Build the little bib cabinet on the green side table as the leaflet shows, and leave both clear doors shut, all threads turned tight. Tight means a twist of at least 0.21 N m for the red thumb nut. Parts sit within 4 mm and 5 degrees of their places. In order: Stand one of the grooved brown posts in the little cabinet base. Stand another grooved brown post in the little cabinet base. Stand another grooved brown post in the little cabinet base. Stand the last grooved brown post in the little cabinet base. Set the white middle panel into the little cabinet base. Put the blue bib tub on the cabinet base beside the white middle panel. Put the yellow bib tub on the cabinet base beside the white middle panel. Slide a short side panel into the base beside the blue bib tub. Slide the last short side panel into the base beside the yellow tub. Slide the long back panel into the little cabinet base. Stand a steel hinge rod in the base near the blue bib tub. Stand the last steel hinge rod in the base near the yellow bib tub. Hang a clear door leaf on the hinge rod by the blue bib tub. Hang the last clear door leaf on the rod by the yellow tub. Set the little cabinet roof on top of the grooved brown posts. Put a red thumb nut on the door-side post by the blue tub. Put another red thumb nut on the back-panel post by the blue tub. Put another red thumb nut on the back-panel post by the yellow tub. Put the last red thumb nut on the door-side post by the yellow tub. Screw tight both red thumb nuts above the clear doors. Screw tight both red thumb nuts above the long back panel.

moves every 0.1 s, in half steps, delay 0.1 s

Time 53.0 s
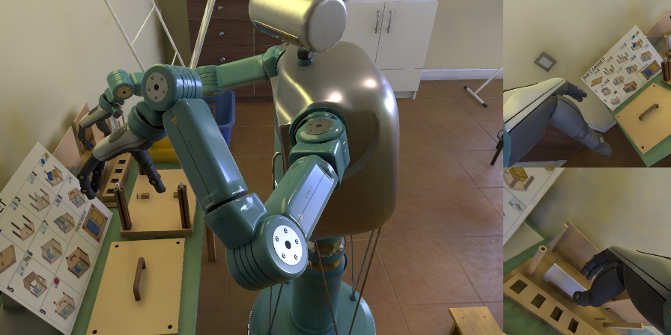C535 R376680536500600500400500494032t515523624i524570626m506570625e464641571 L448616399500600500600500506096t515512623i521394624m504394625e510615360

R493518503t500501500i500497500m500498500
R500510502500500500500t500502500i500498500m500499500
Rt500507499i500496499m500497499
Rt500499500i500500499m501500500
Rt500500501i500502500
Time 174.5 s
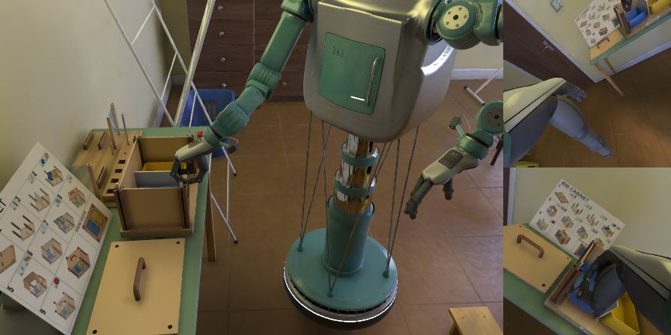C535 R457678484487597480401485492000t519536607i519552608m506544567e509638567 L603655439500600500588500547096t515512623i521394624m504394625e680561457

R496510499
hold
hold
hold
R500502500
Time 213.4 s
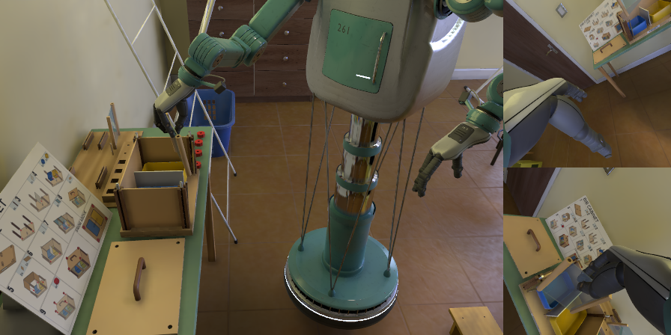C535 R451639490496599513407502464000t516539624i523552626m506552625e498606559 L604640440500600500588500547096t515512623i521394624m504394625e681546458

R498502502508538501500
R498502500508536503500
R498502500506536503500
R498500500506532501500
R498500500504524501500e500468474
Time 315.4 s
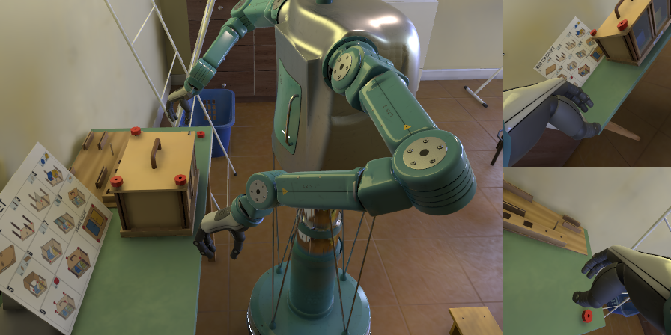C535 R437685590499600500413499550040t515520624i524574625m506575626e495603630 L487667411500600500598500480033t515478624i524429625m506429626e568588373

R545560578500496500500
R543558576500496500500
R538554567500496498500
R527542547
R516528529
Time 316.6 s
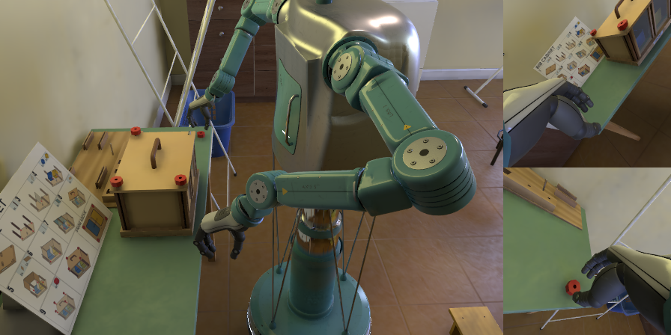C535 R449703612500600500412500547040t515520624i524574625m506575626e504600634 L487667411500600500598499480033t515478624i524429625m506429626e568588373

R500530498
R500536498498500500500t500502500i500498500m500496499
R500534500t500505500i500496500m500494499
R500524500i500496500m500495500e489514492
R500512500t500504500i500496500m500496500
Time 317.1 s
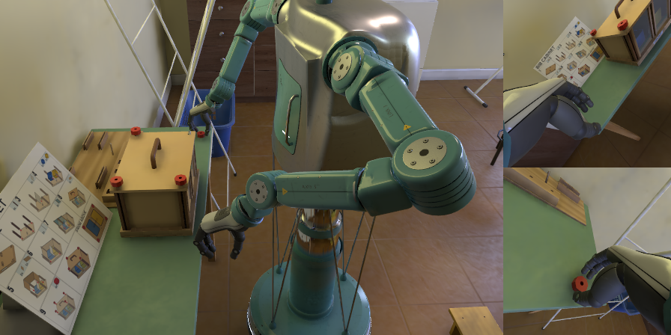C535 R449711612500600500412501547034t515522624i524572625m506570625e502605632 L487667411500600500598499480033t515478624i524429625m506429626e568588373

R498502500t500504500i500496500m500496500
Rt500504500i500496500m500495500
Rt500504500i500496500m500495500
Rt500500499i500501500m500499500
Rt500507498i499498499m500498498 L500500500
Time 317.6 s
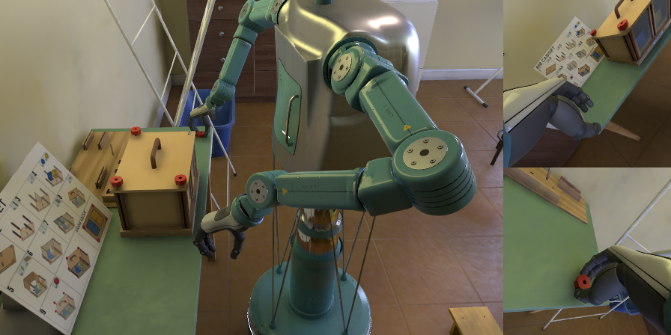C535 R449711612500600500412500547026t515525625i524567625m506566626e502605632 L487667411500600500598500480033t515478624i524429625m506429626e568588373

Rt501515496i499495498m500495497
Rt502519495i499492498m500492497
hold
Rm500491497
R500498500t501516496i499492498
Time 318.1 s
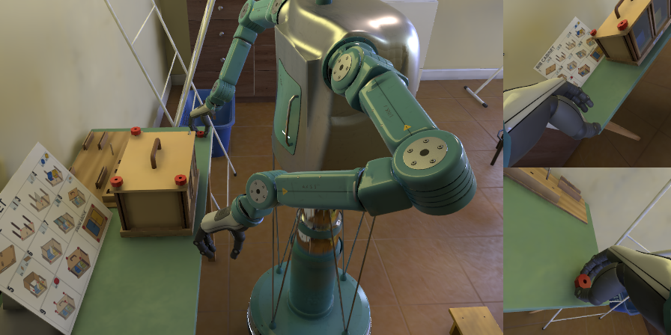C535 R449711612500600500412500547024t515528624i524567625m506566625e502605632 L487667411500600500598499480033t515478624i524429625m506429626e568588373

R500488500
R498476498
R498460488498494500500
R498448473494486499500
R499446455490476498500
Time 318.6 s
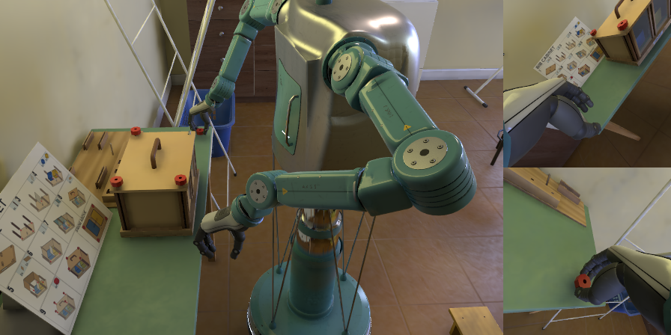C535 R449707610500600499411501545024t515528624i524567625m507566625e503602633 L487667411500600500598499480033t515478624i524429625m506429626e568588373

R497450441488468500500
R496454435486464500500
R495454430486464498500
R497454431486464498500
R497454431486464500500
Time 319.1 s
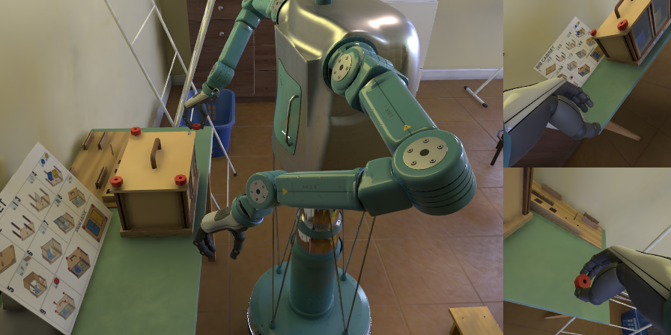C535 R448693595503599489402505519024t515528624i524567625m507566625e505594636 L487667411500600500598499480033t515478624i524429625m506429626e568588373

R497456431484464500500
R495456430484464498500
R495454430486464498500
R495454430486462500500
R495456430486462500500
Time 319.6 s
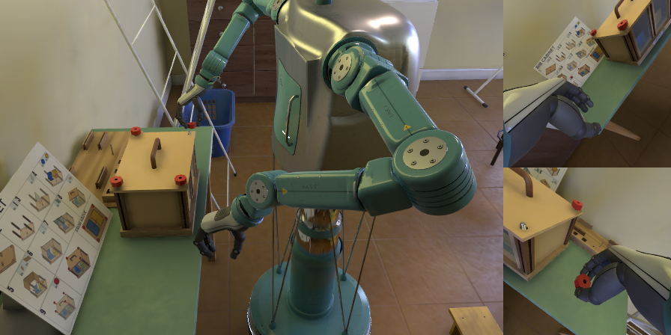C535 R447681576510597478401506485024t515528624i524567625m507566625e505591636 L487667411500600500598499480033t515478624i524429625m506429626e568588373

R495456430486464498500
R495456430486464498500
R495456430484464498500
R496460435486466498500
R499468443488470498500
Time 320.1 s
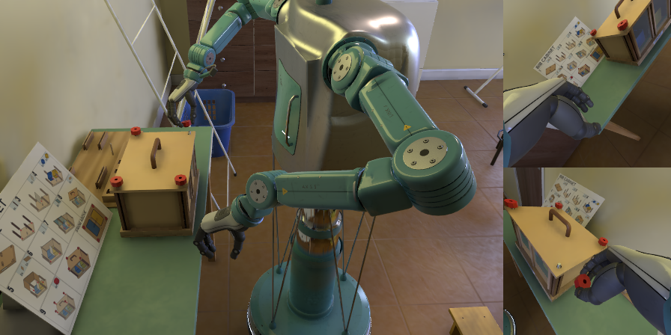C535 R446668555520593470414503450024t515528624i524567625m507566625e498595633 L487667411500600500598499480033t515478624i524429625m506429626e568588373

R498482459492478499500
R499492478494488499500
hold
R500500498
hold
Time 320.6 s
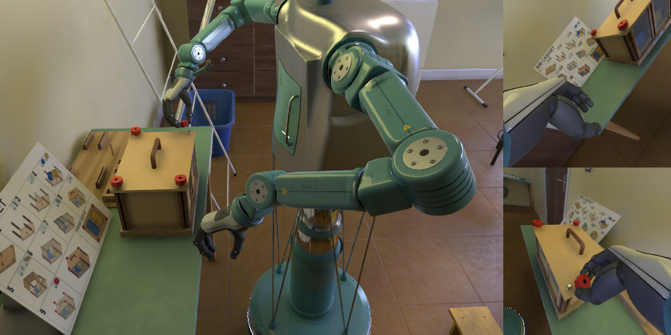C535 R446664548525591468421500438024t515528624i524567625m507566625e495597631 L487667411500600500598499480033t515478624i524429625m506429626e568588373

hold
hold
Rt502516495
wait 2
R509502497500502500500
R517504495498504500500
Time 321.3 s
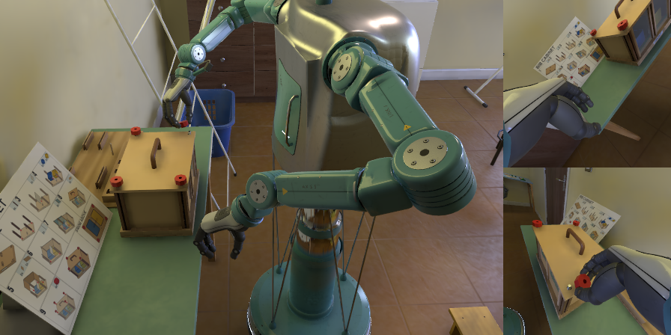C535 R446664548525591468421500439024t515528624i524567625m507566625e495597631 L487667411500600500598499480033t515478624i524429625m506429626e568588373

R521506495498506500500
R519504495498506502500
R511506496
R505508497
R501508496
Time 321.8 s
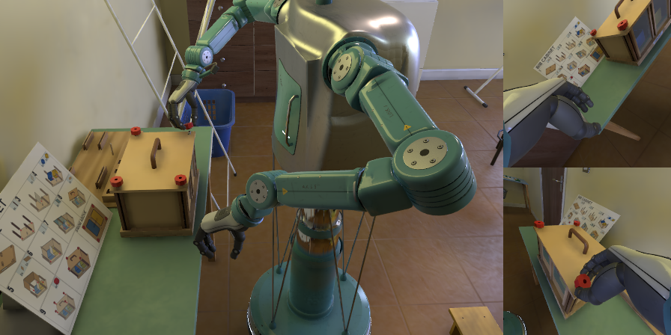C535 R450666546523591466419499442024t515528624i524567625m507566625e497597632 L487667411500600500598499480033t515478624i524429625m506429626e568588373

R503504496
R505500495
R505500493504500503500
R505500493515500510500e492498497
R507500493524500518500
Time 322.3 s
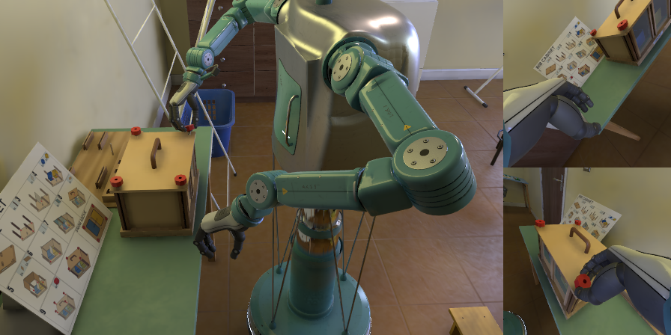C535 R451667545523591466419499442024t515528624i524567625m507566625e497597632 L487667411500600500598499480033t515478624i524429625m506429626e568588373

R505498493527500520500
R505498495529500523500
R503500494529500523500
R503502494527500522500
R501502496518500515500
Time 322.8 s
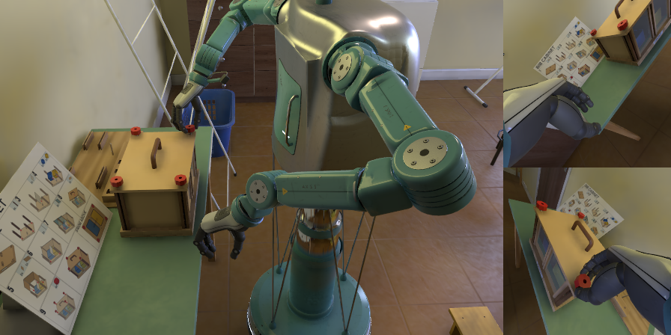C535 R451667544505599490419498442024t515528624i524567625m507566625e494600630 L487667411500600500598499480033t515478624i524429625m506429626e568588373

R500504500
hold
hold
hold
R500500500500544498500t502515496m499492497
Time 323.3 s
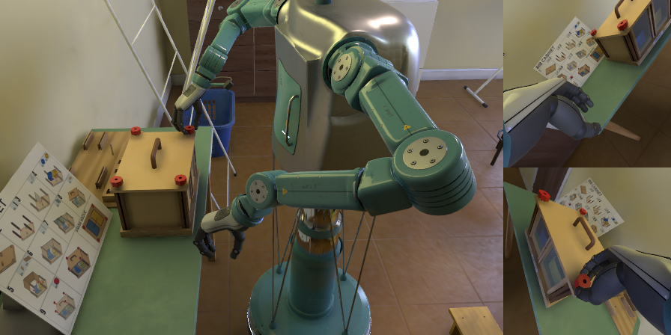C535 R451668544499600498419498441024t515528624i524567625m507566625e492602628 L487667411500600500598499480033t515478624i524429625m506429626e568588373

R500500500498590498500t502514496
R500500498498612498500t502513497m499493498
R500500500498606498500t502509498i499495499m500495498e455578422
R502498500500568500500t501503500i500498500m500499500
R502498500502528500500t500500499i500501500m500501500
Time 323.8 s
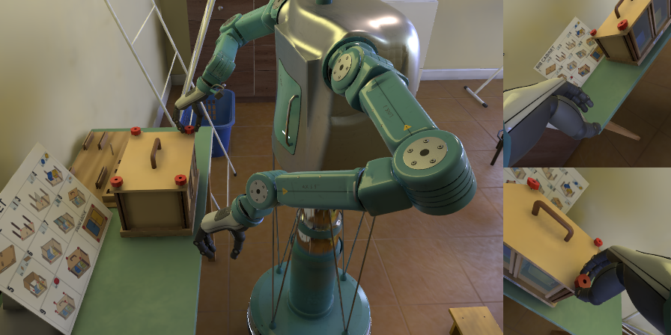C535 R451668544499600497401500514024t515527624i524567625m506566625e484618615 L487667411501600500598499480033t515478624i524429625m506429626e568588373

R500500500500506500500t500499500i500501500m500502500
Rt500499500i500502500m500502500
R500500500t500498500i500502500m500503500
Rt500494500i500506500m500506500
Rt500493500m500507500
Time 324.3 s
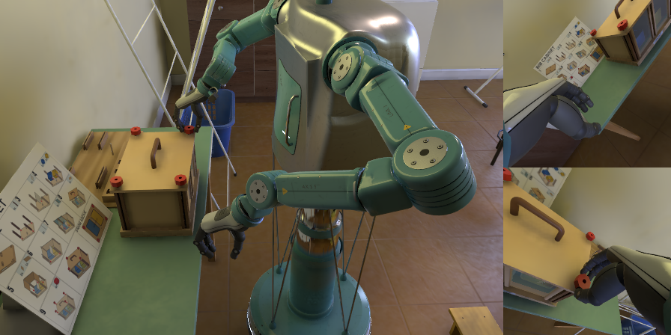C535 R451667544499600497402499519030t515525624i525570625m506569625e484619614 L487667411500600500598499480033t515478624i524429625m506429626e568588373

Ri499504500
hold
hold
hold
hold
R500496500e509506497 L500494500
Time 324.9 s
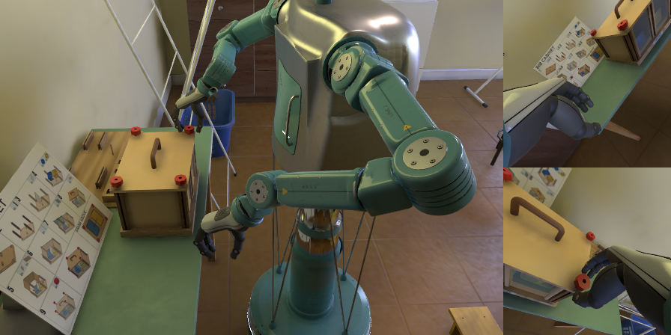C535 R451667544499600497402499519042t515519624i524575625m506575625e484619614 L487667411500600500598499480033t515478624i524429625m506429626e568588373

R500482500e525514496 L500480500e502484500
R500464500e538514492 L500464500e506470501
R502452500e542510488 L502452500e506462501
R500450500m501500500e541506484 L500452500e506460501
R500456500e539502484 L500456500e506464503
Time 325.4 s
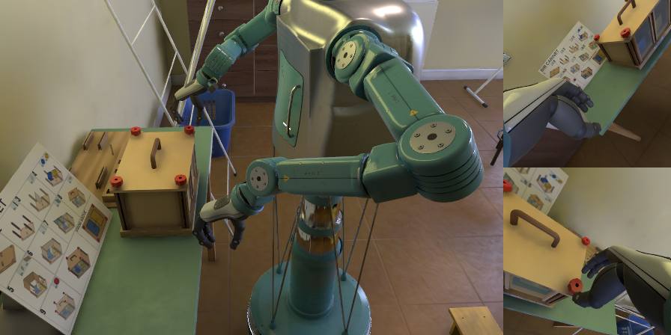C535 R451658544499600497402500519042t515519624i524575625m506575625e492621612 L488657411500600500598500480033t515478624i524429625m506429626e569580373

R498464500e542504480 L500464500e504470503
R500478500e548510477 L500478500e504480503
Re540518480
R500502500 L500500500
L500502500
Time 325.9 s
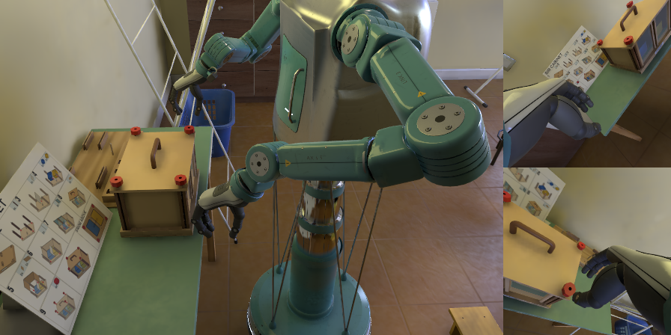C535 R452653544499600497402500519042t515519624i524575625m507575625e501623608 L487652411500600500598499480033t515478624i524429625m506429626e569576374

hold
hold
B503500496
B511499483
B522499465
